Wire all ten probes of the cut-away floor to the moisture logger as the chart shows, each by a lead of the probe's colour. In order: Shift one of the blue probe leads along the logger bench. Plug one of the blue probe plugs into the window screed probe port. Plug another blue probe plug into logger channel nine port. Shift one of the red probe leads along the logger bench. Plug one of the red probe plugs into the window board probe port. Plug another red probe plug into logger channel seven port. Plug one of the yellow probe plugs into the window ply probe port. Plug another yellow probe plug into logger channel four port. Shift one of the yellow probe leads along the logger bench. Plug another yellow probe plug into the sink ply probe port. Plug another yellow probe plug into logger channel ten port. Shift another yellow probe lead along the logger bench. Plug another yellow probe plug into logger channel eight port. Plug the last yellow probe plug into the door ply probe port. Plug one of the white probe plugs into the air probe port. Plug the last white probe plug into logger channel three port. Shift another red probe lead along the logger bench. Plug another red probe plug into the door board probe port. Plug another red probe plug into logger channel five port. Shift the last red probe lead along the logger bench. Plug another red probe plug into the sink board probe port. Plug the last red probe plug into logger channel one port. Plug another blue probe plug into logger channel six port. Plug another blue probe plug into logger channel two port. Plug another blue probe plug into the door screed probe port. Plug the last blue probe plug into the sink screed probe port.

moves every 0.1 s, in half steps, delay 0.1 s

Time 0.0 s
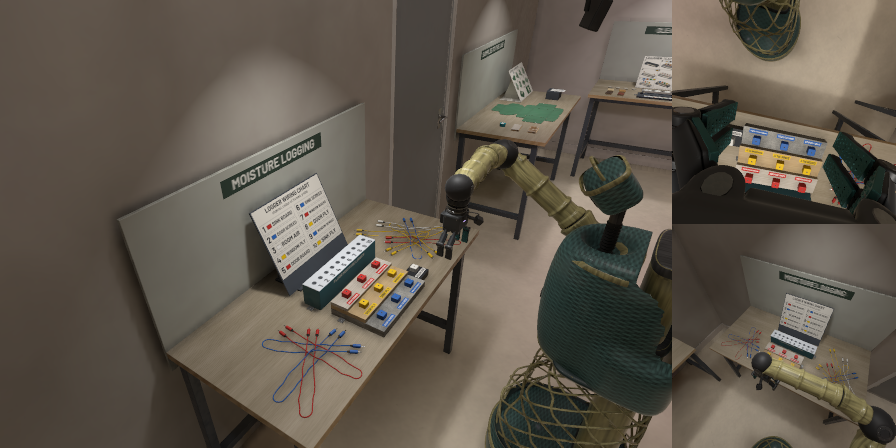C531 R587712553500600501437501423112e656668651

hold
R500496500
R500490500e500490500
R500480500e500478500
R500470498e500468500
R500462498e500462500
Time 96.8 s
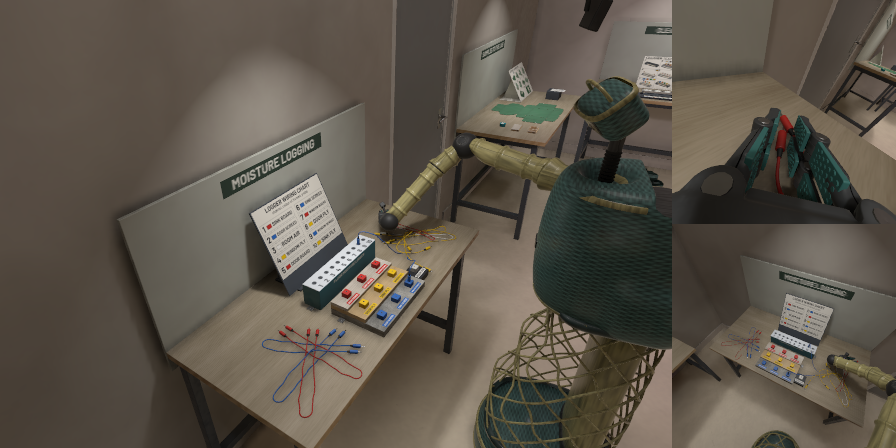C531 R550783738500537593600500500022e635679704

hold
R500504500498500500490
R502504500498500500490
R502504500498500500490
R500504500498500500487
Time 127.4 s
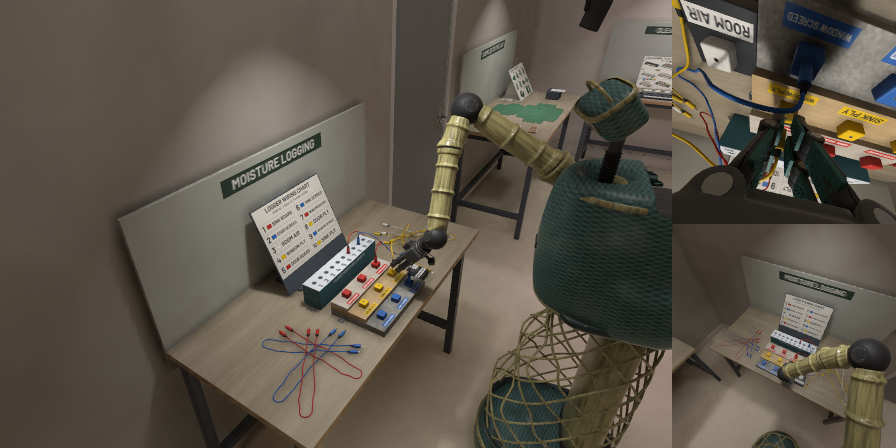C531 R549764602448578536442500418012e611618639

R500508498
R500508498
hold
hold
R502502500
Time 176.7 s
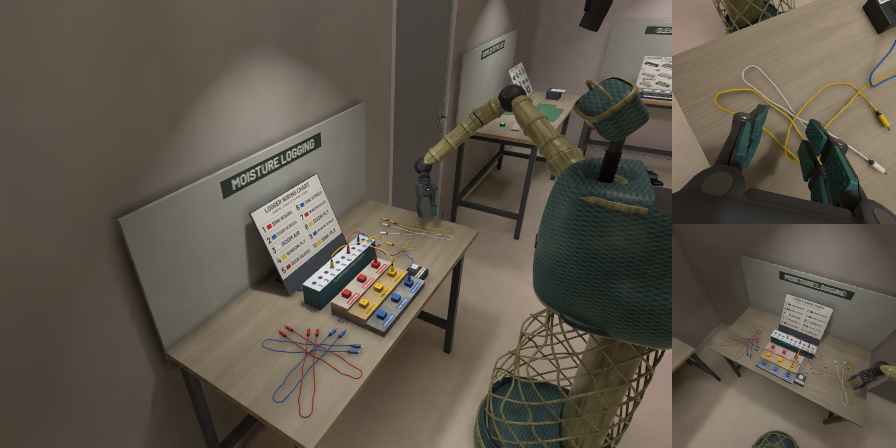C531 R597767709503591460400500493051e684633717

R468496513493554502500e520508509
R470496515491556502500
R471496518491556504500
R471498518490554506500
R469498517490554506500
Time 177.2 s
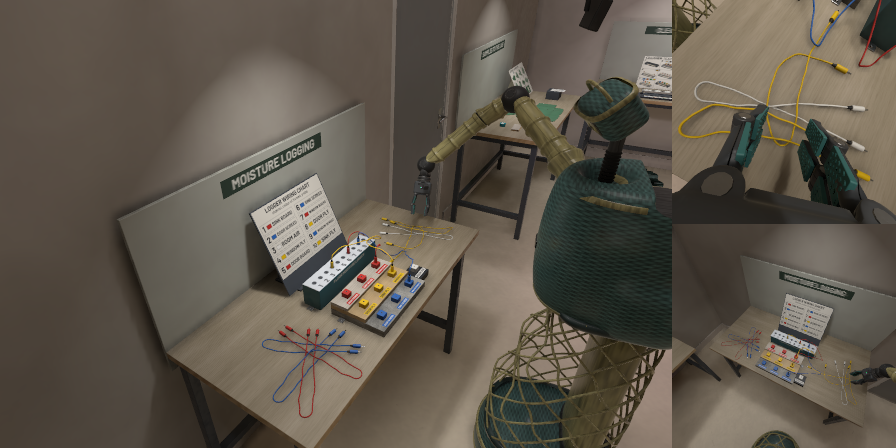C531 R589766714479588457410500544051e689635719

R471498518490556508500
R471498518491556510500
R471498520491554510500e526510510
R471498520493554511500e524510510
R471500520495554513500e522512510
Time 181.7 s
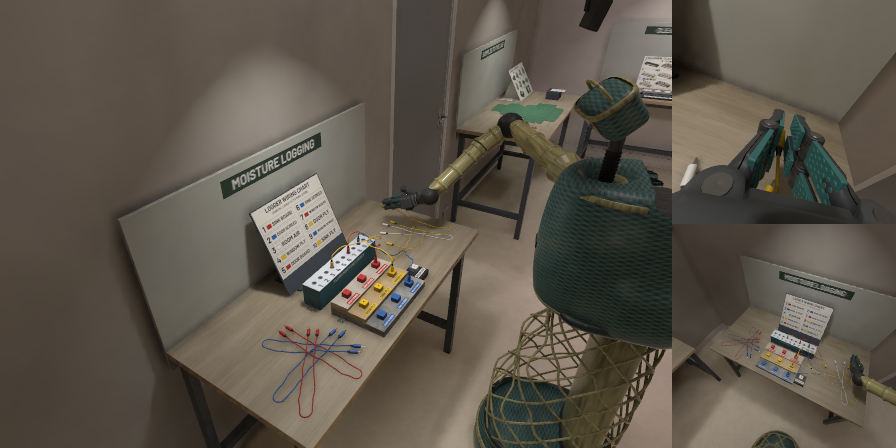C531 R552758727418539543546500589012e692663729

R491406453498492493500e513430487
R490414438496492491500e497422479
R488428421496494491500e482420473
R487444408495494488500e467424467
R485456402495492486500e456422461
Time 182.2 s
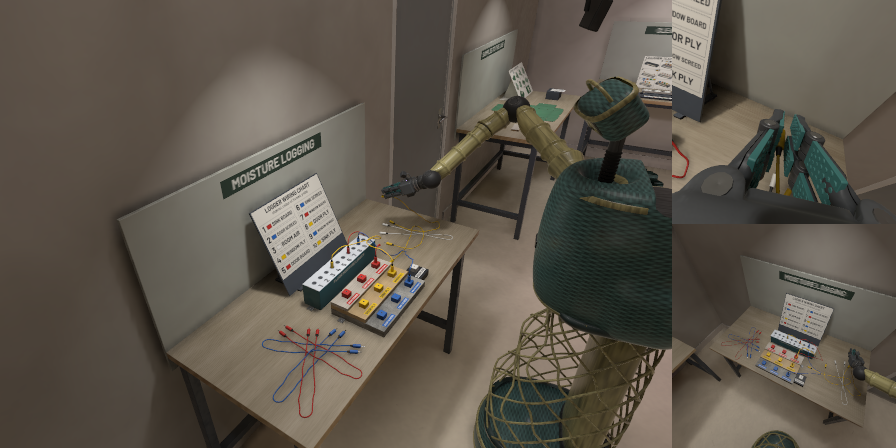C531 R549737709419547535540500592012e691643723

R484466397496492485500
R484474395494492482500
R483480393493492480500
R483484393493492480500
R483488393493492478500
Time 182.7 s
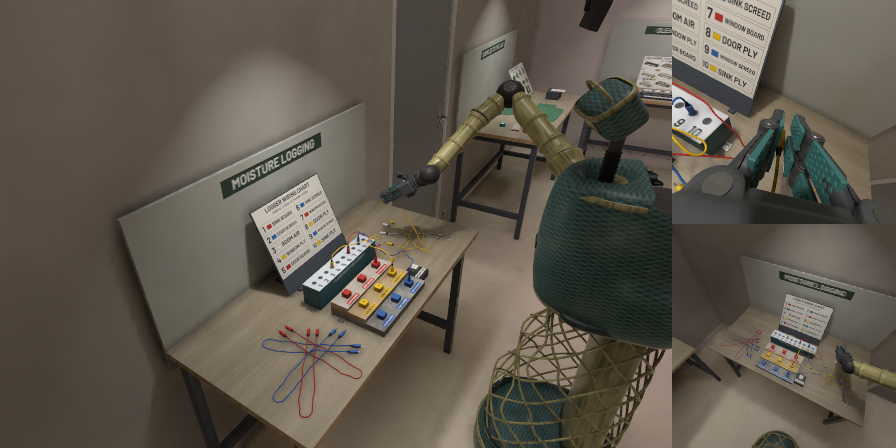C531 R545730681425561527533500594012e675623709

R485490393492492475500e429416404
R483494393492494473500e426414389
R481496392492494473500e426418379
R482498395493492471500e430426372
R483500399493492471500e440454399
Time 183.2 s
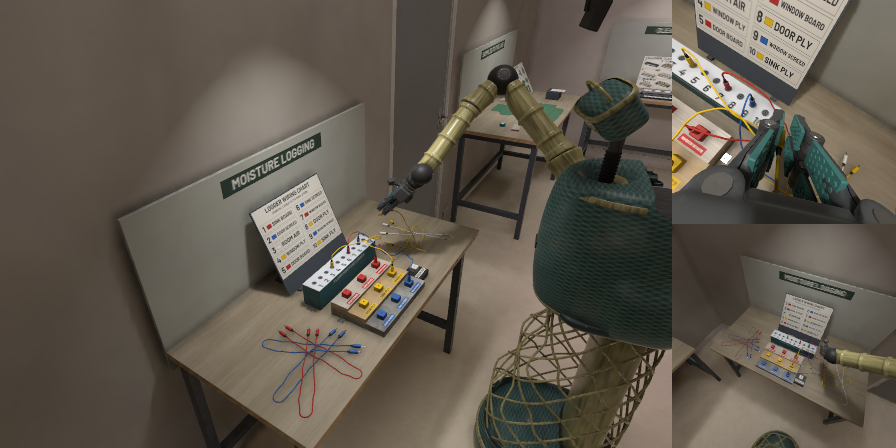C531 R539729653441579517527500596012e654601679

R481504399491494469500e447496446
R481508399492494467500e446524477
R481512399490492465500e441540488
R482514397491492463500
R482518395491492461500
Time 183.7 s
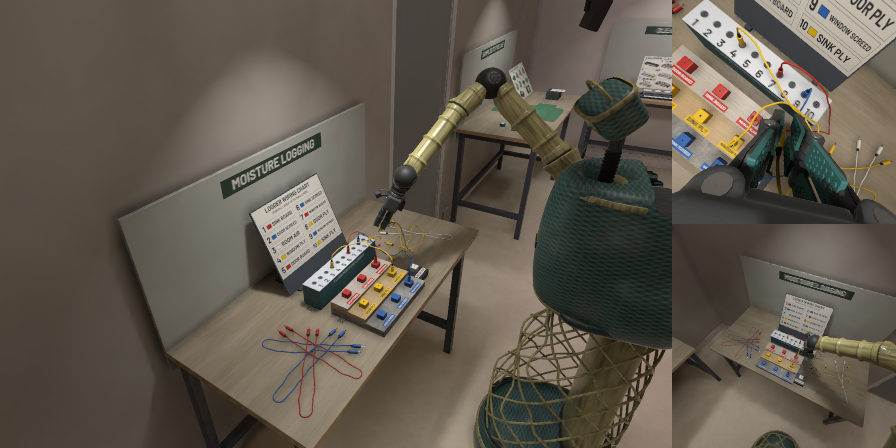C531 R534731625468595507521500598012e638607670

R484522397491492459500
R483528401493492459500
R482534403493494459500
R484542404494494457500
R485552410494494457500
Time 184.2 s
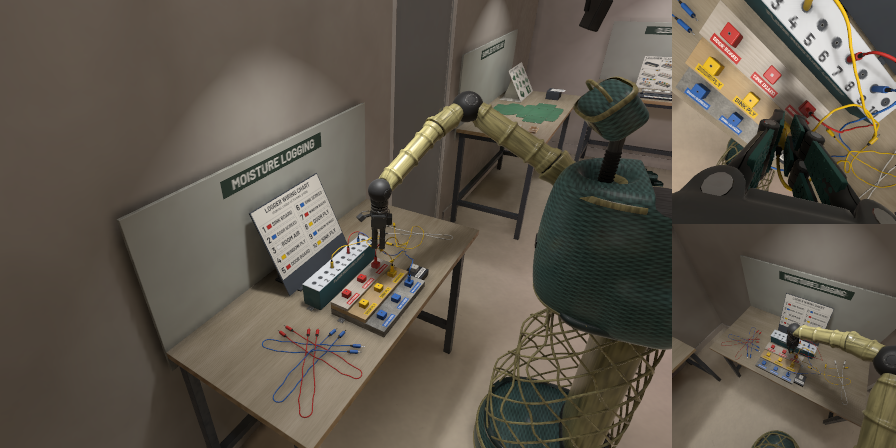C531 R529739597507600499514500599012e614627658

R487560427495494460500
R491562444496494464500
R495556462497496470500
R499544479499498479500
R500524492498500489500
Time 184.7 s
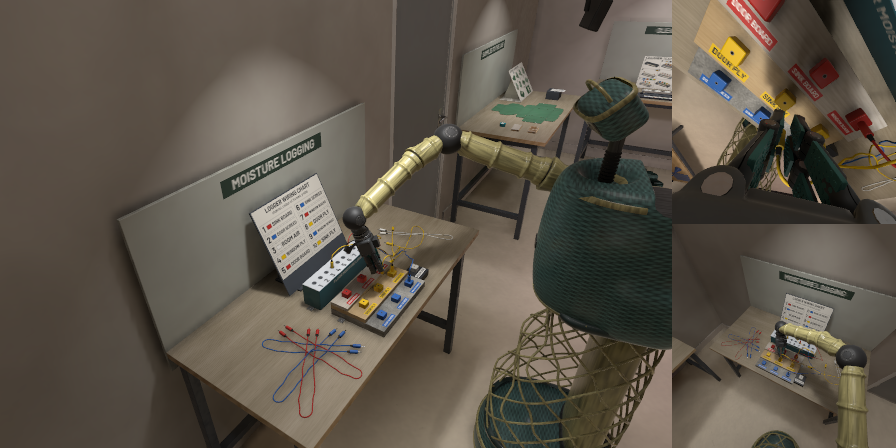C531 R526754583538593496509500600012e598651643

hold
hold
hold
R500500500
hold
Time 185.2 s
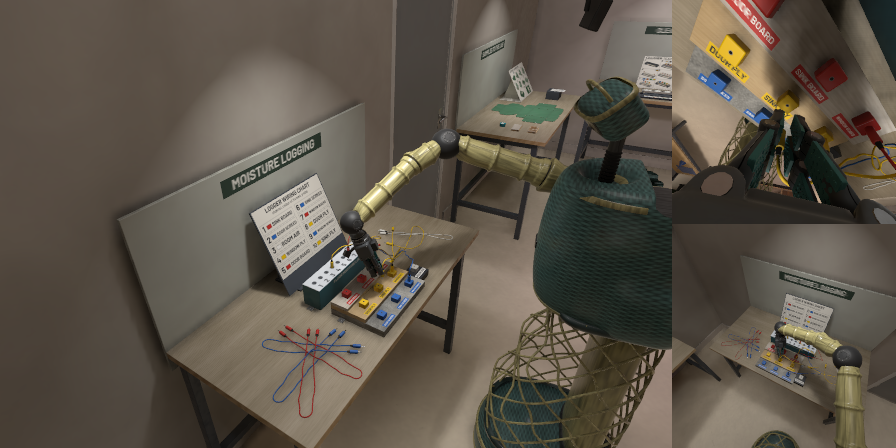C531 R526755583539592496509501600012e597652643

R500502502
hold
R500500500
hold
hold
R494506499
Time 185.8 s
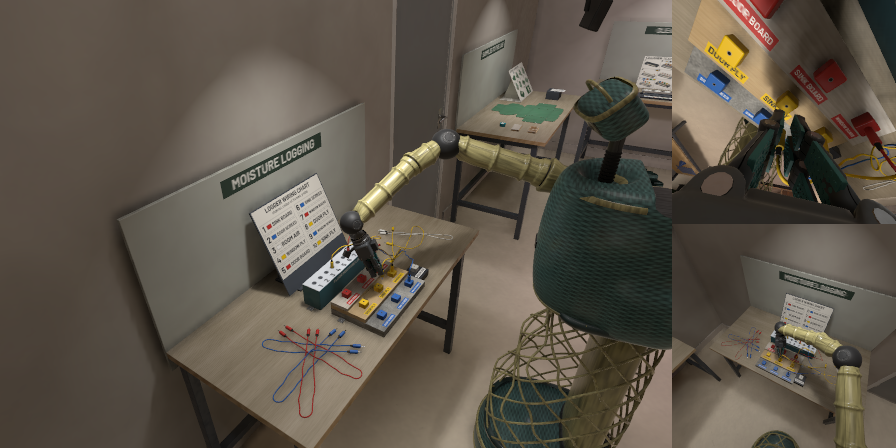C531 R526755583539592496510501600012e597652643

R486516499
R484522498502500499500
R484522500
R492522500
R498518500
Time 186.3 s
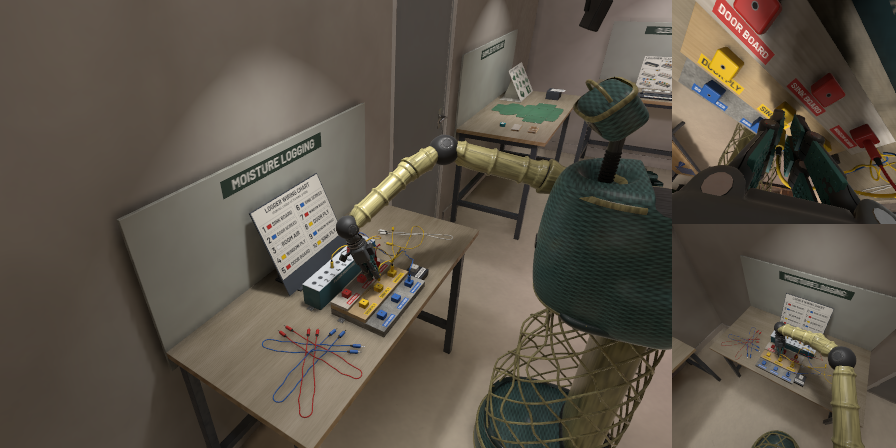C531 R522761583540592497510500600012e595658640

R500512498
R500508498
R500508498
R500508500
hold
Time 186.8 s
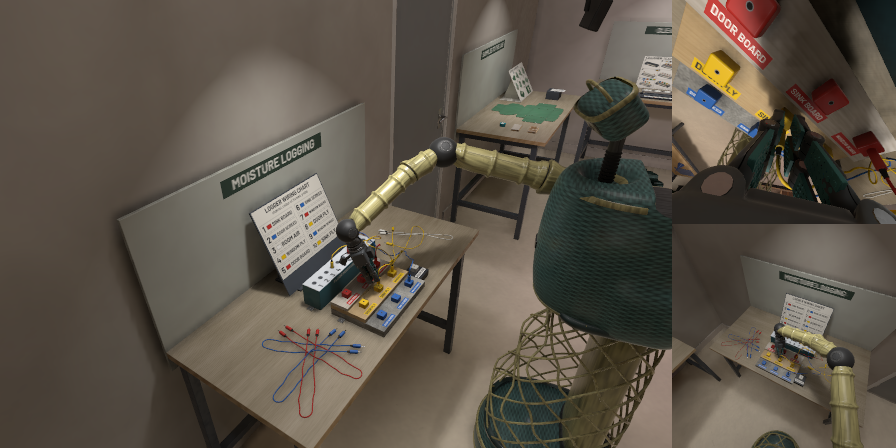C531 R522764583539592497509500600012e594660640

hold
hold
R500506500
R500510500
R500512500
R500516500
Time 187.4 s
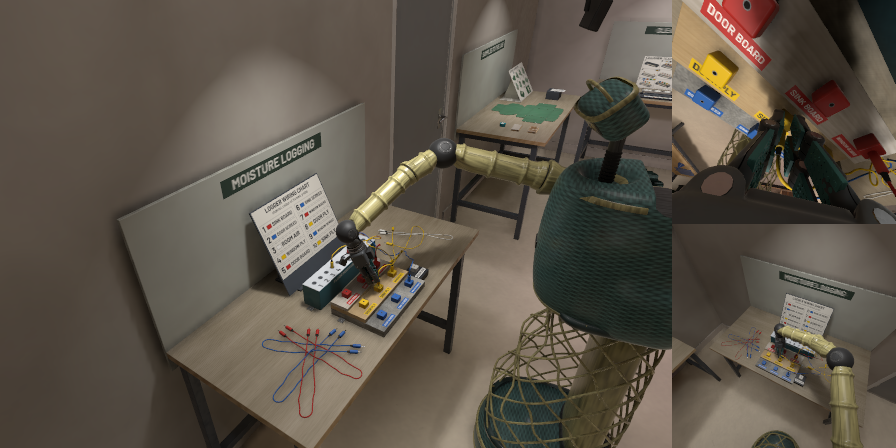C531 R522764583540592497509500600012e594661640

R500516500
R500518500
R500520500
R500522500
R500516500
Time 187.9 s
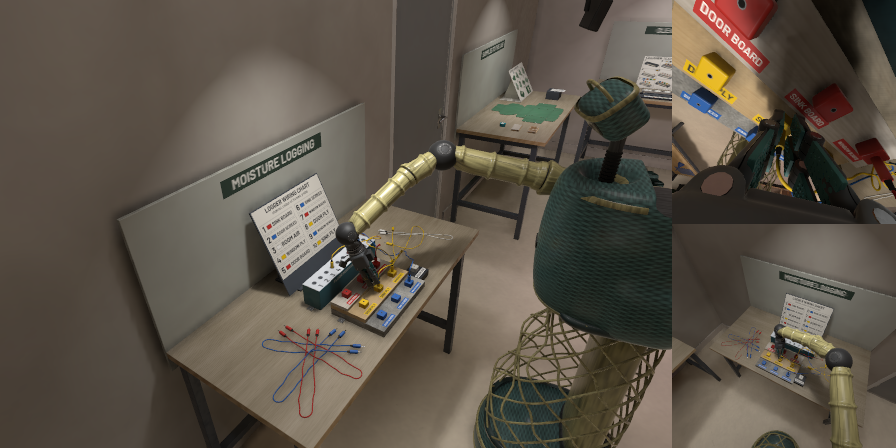C531 R522767583540591497509500600012e593662639

hold
hold
R500506500
R500498500e504482499
R500496500e504486501
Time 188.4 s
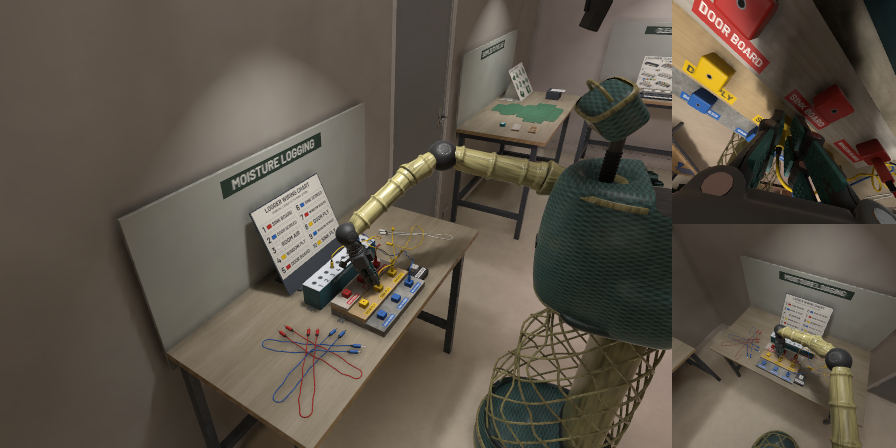C531 R522767583540592497509500600011e594661639

R500496500500500502515
hold
hold
hold
R500496500
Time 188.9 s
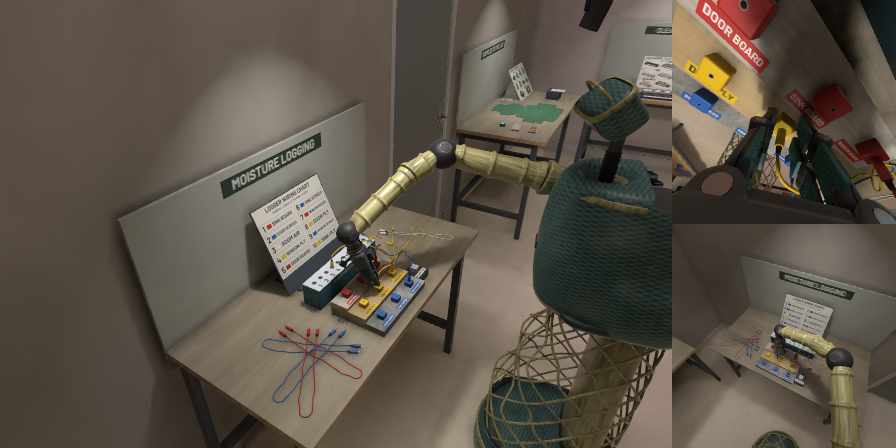C531 R522766583539592496509500600027e594660639

R495478503
R490454506500502498500
R491426518499516494500
R492408533499530487500
R500406551496540485500
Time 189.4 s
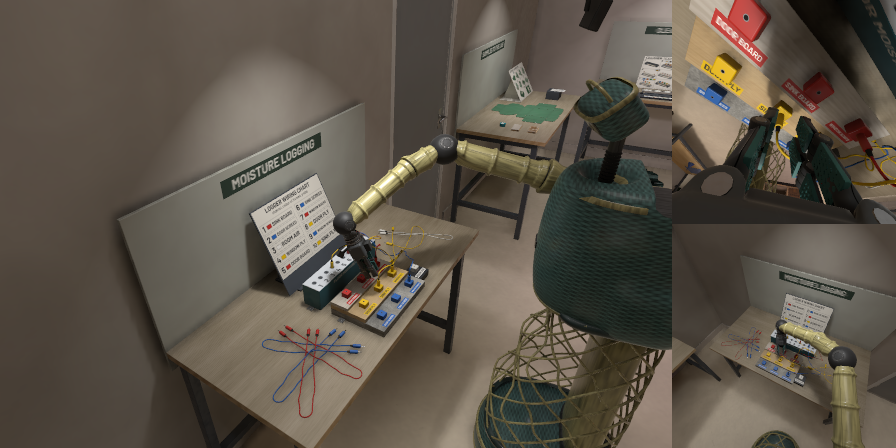C531 R520751587543590491521499598027e596655642

R509416564496546485525e534486580
R518430580495546488500e544486599
R522448594496544491500e552494609
R527462599497542495500e560502617
R529476602499540498500
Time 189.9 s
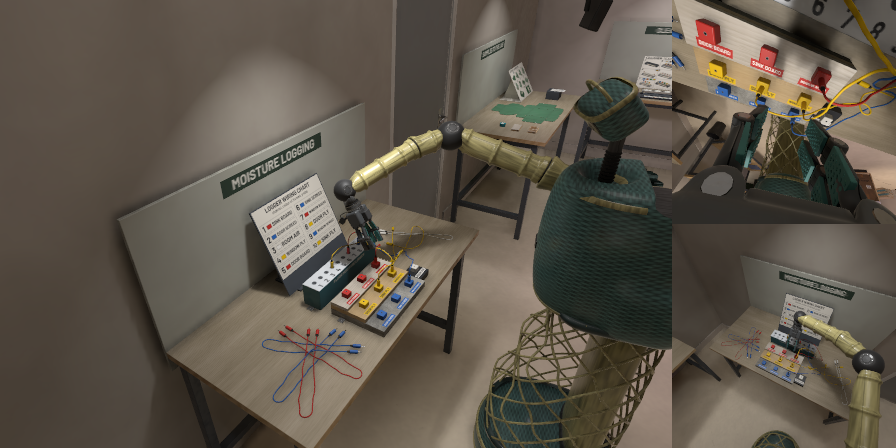C531 R525734609542586470559500581052e610651669

R530482604500540500500
R530484604503538503500
R530486604507536506500
R530488604511536507500
R530490604515534508500
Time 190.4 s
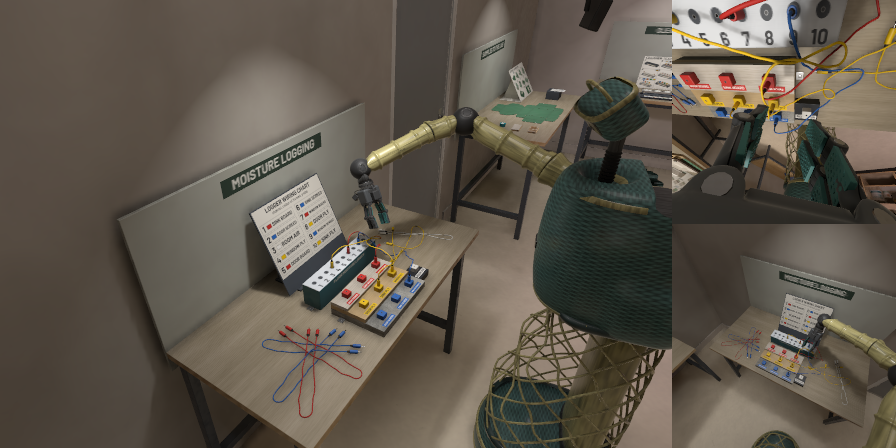C531 R534730638525589461584500554052e631644692

R533492603518532511500
R533496603524532512500
R533500603528532511500
R532508605535530510500
R531518602541528510500
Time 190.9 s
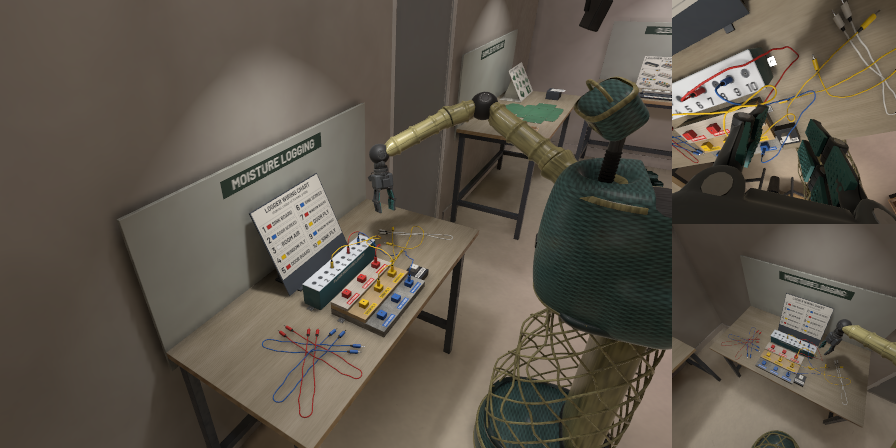C531 R544730667506598479597500526052e651632702

R530528596545526509500
R528538589550526508500
R525548576554524507500
R521554565557520503500
R518560554557518502500
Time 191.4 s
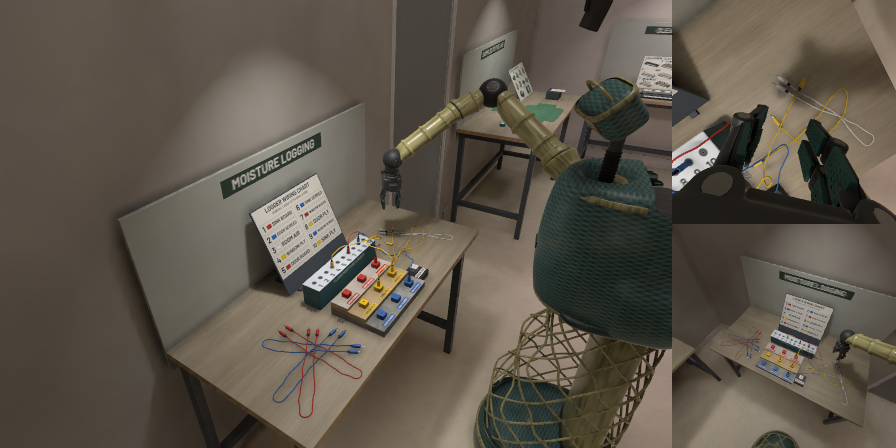C531 R552742691500597524600500503052e651617692

R514562545558516500500
R512568534558514498500
R508570527559512496500
R505570520559512496500
R505570514559510496500
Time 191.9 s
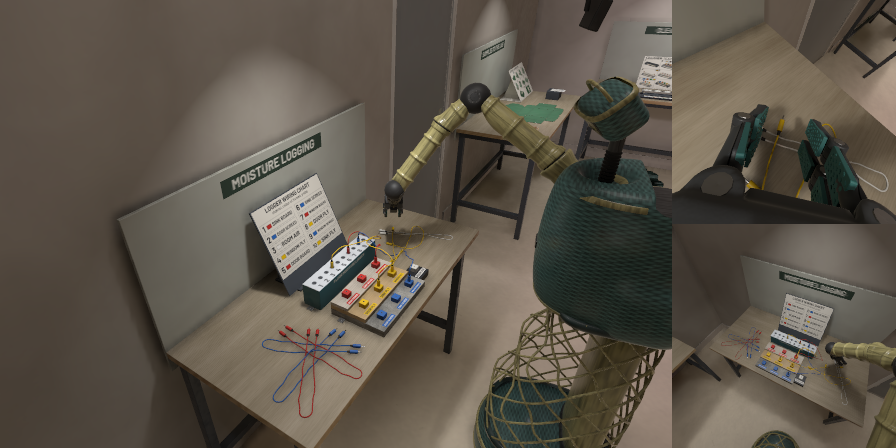C531 R556760701508572569599500489052e622620664

R504566509555508495500
R501560504549506493500
R500546500538504495500
R499534496528502496500
R499518496515500497500
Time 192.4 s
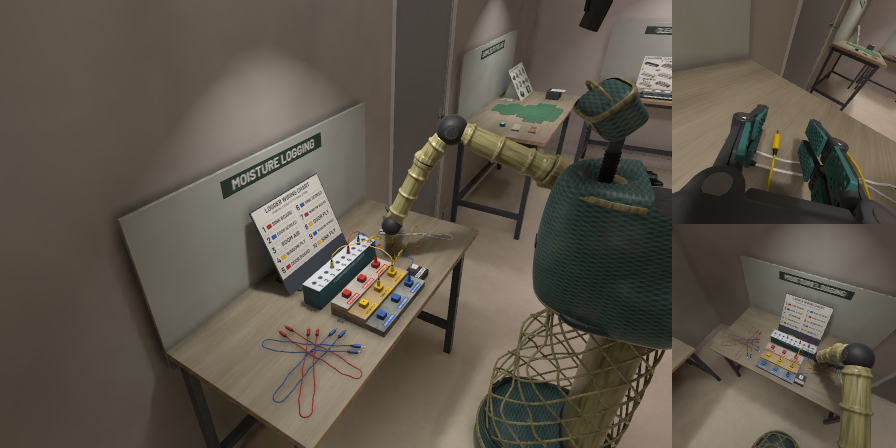C531 R557774703515540590599500483052e601642644

hold
R500500498502500499500
hold
hold
R503514515500496500472
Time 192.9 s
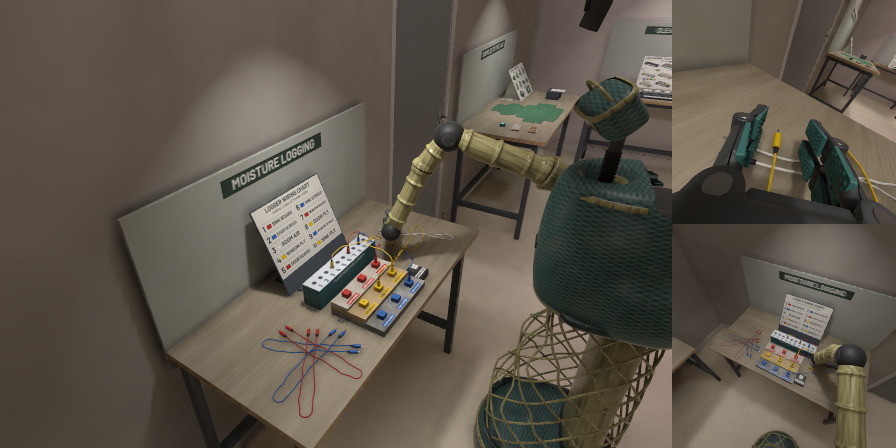C531 R556775702515537591599500483052e599644642

R506528528500492500500
R506534528500492502500
R504534519500494502500
R502526509
R500516500
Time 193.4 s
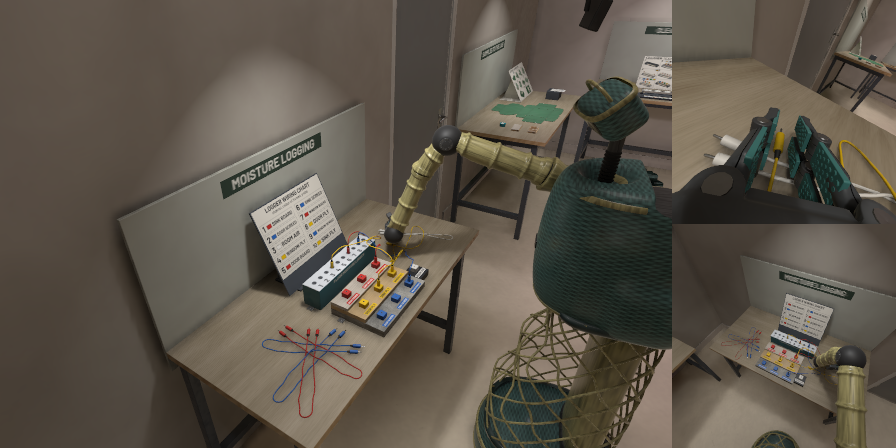C531 R558783708510538592599500489024e598650645

R500508498
hold
R500508498498500500477
hold
hold
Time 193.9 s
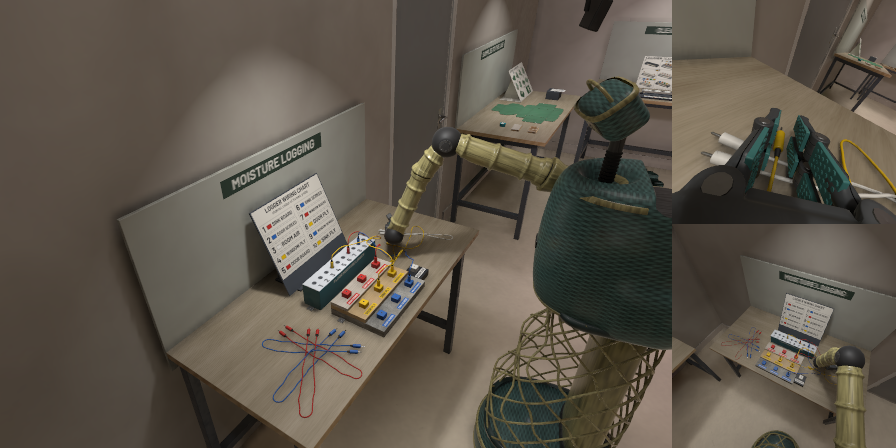C531 R558783708511537592599500489012e598651645

hold
hold
hold
R498484500
R498460500496498501500e514454495
R498430500483496502500
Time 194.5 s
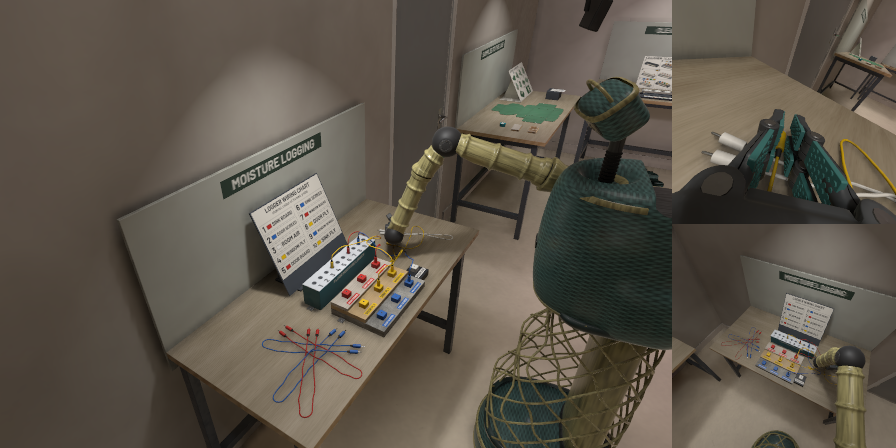C531 R557781708510538592599500489012e600647645

R498412500467496502500
R499406506454494503500
R498412508448492504500
R493412504446488501500
R490410500446486501500
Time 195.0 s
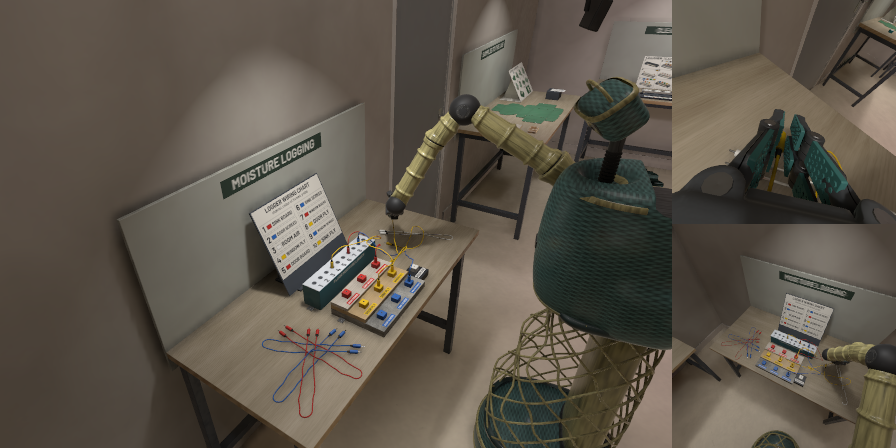C531 R557758709503568573600500495012e626617665

R488408497447484499500
R485410492449482498500
R476414480450480496500
R468422463450478494500
R456436444450476492500
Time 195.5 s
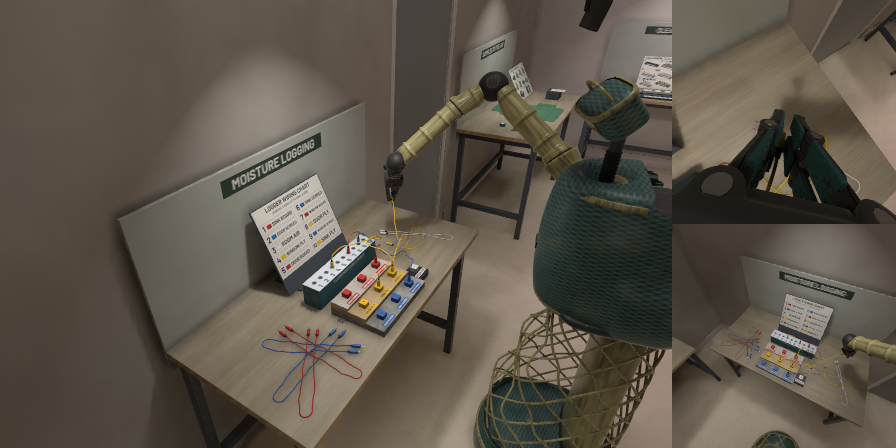C531 R552734706496594534599500512012e655613691

R447452430453474491500
R441472420457472490500
R438488415462470489500
R439502413466468488500
R441512414470468487500
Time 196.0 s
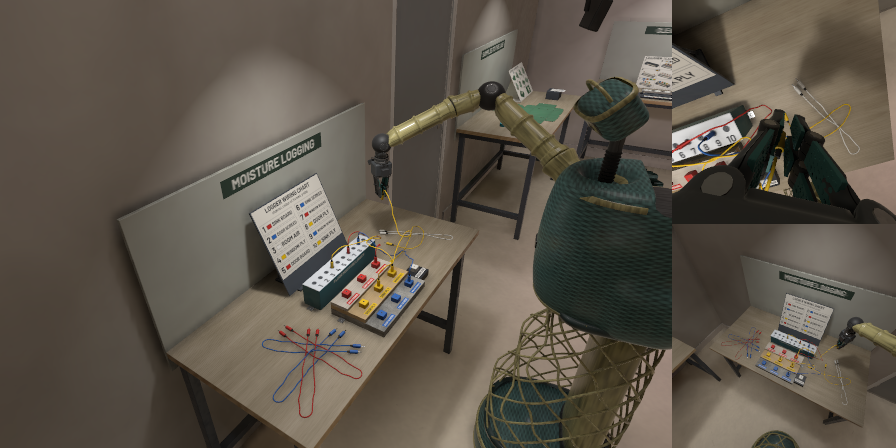C531 R537725686502600494593500537012e647628696

R441522412474466488500
R445530415479464487500
R449544422482464488500
R453558429484466488500
R464568444488466489500
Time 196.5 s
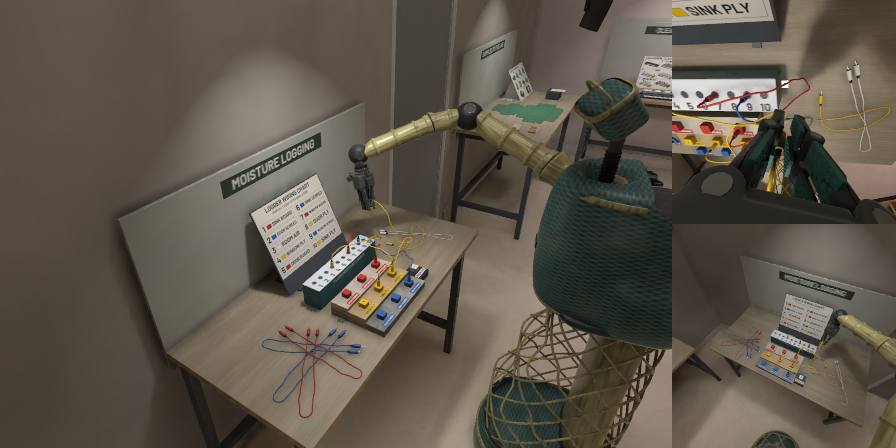C531 R521733664520595477576500565012e623647685

R475568459492468492500
R485556476493476494500
R493542486497482497500
R498522493498490500500
R500506498
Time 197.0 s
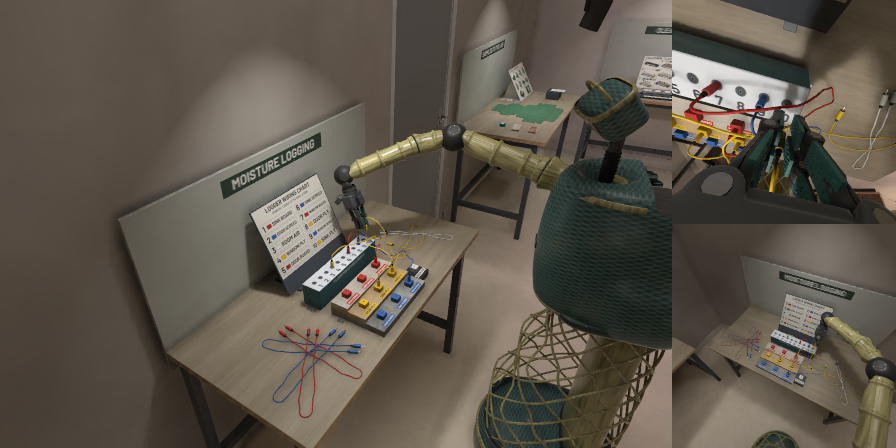C531 R516748656531592477558501581012e613660677

hold
hold
hold
hold
R493506502502500499500
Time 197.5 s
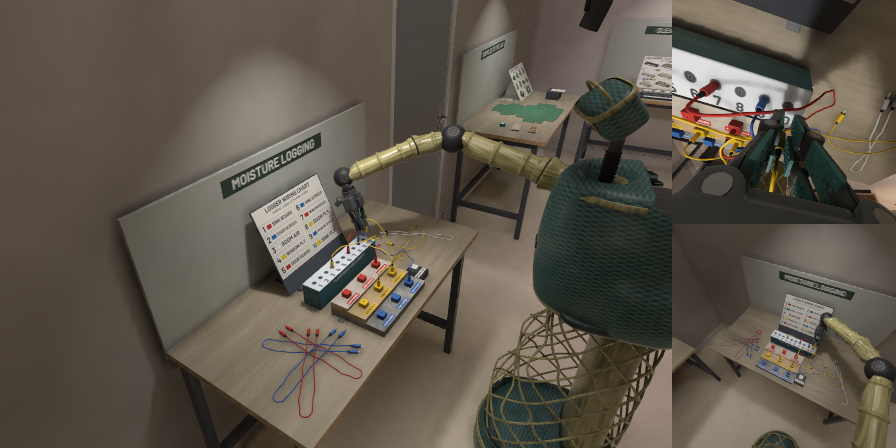C531 R516749656531592476558501581012e613660678

R488516507
R484522508
R483522510502500500500
R492522506
R498520500
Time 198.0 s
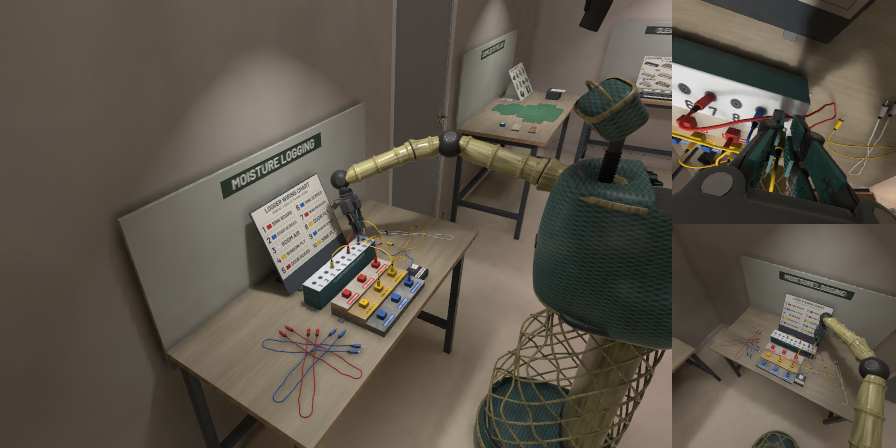C531 R512753658532592478558499581012e609666674

R500512498
R500508500
R500508500
R500508500
hold
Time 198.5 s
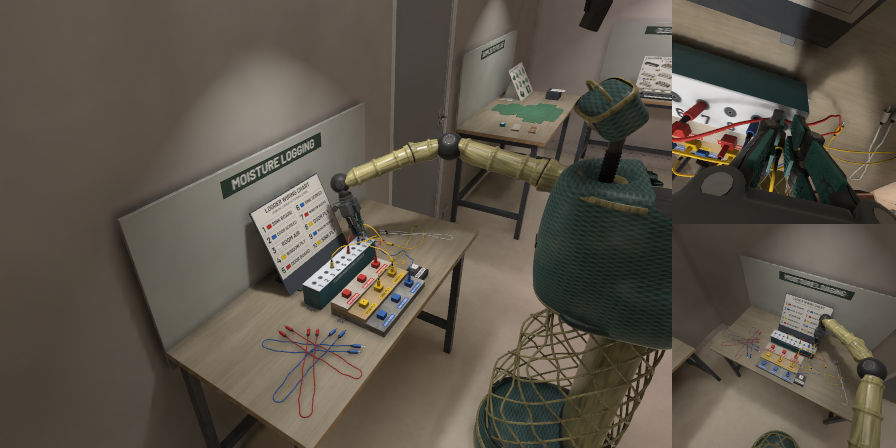C531 R512757658532592478558499581012e609667674

hold
hold
R500506500
R500510500
R500514500
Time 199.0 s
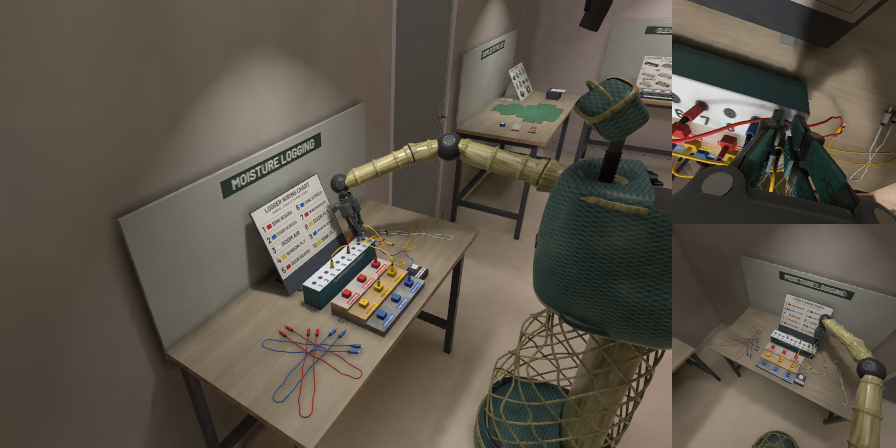C531 R512757658532592478558500581012e609668674

R500516500
R500518500
R500518500
R500524500
R500528500
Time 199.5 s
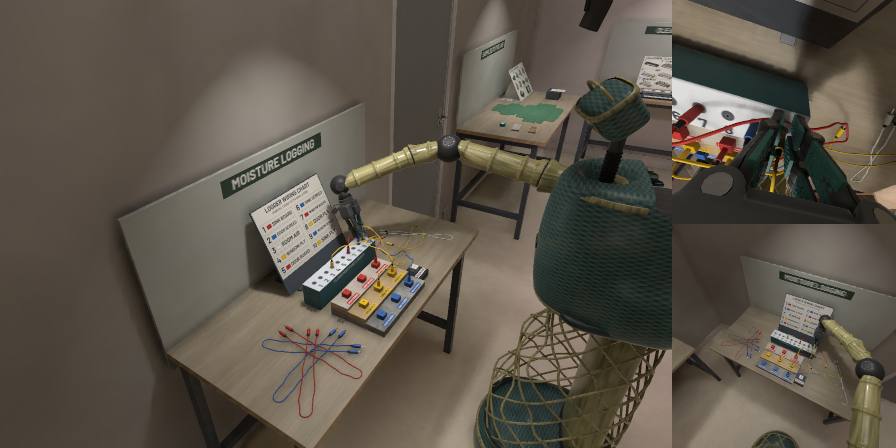C531 R512759658532592477558500581012e608670673

hold
hold
hold
hold
R500530500
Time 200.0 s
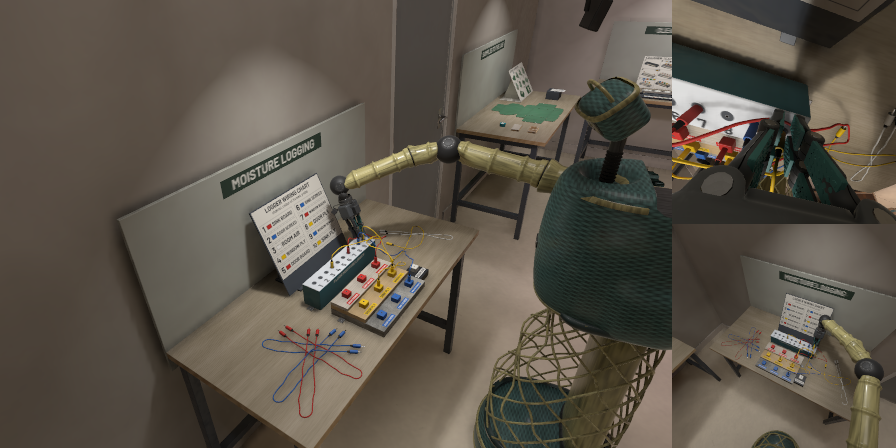C531 R512759658533592477558500581012e608670673

R500534500
hold
hold
hold
hold
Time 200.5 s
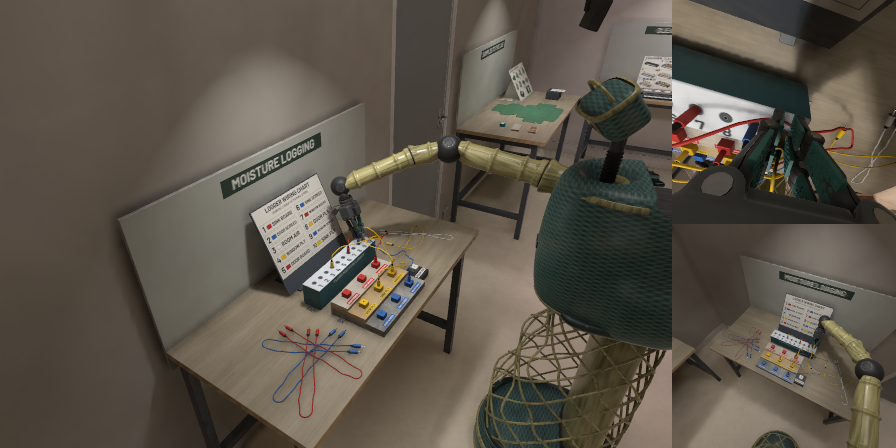C531 R513760658532592478558499581012e608670673

hold
hold
R500514502
R500504502
R500500502
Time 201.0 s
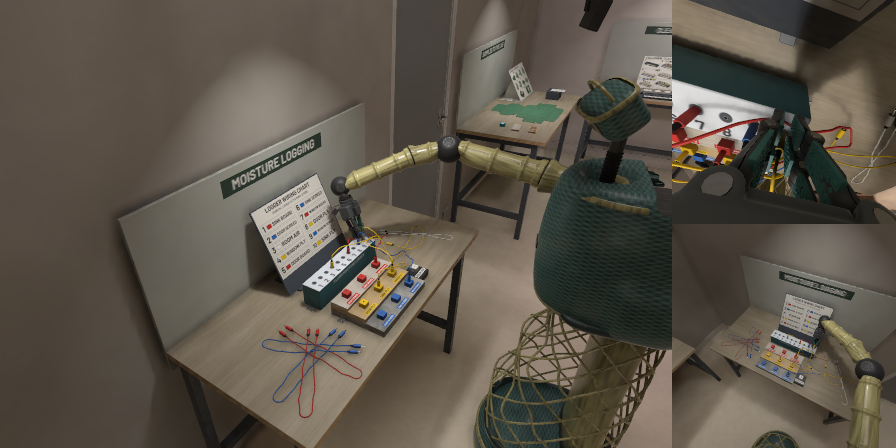C531 R513760658532592478558499581012e609669674

R498500501500500500510
R498500501500500500509
hold
hold
hold
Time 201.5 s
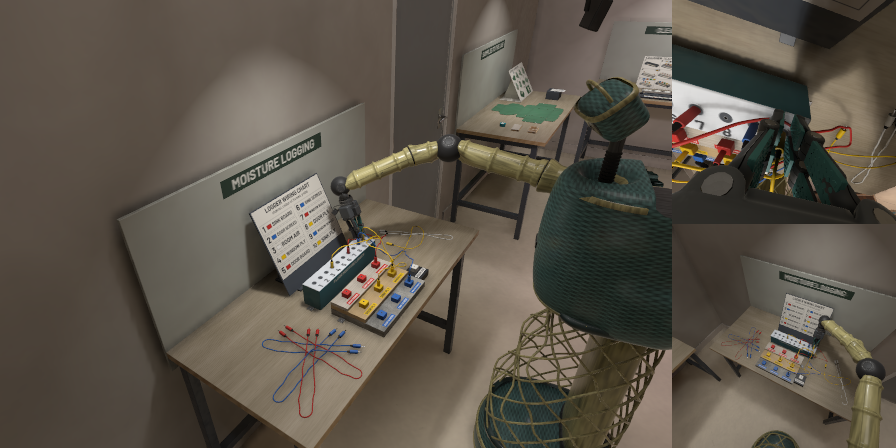C531 R512760658532592478558499581016e609669674

hold
R500498498501500502500
R503492497509500513500
R505486497515500522500e527434523
R505486497510500517500e521450515
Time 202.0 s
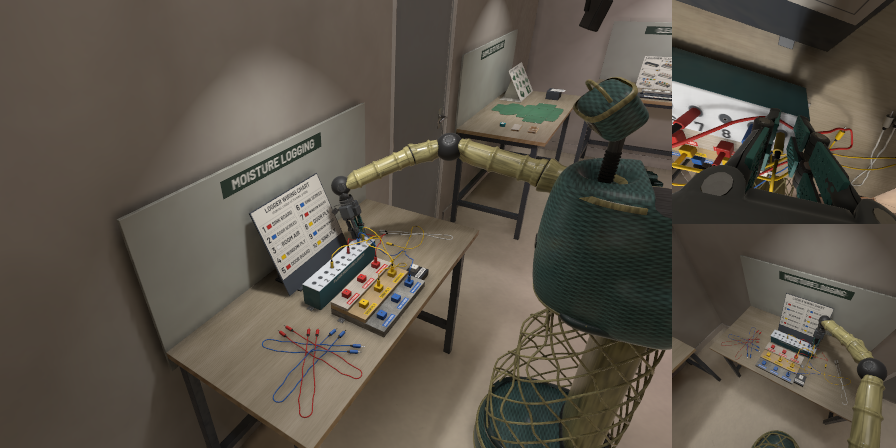C531 R512759658526595483558499581021e612662677

hold
hold
hold
R500498500500500500479
hold
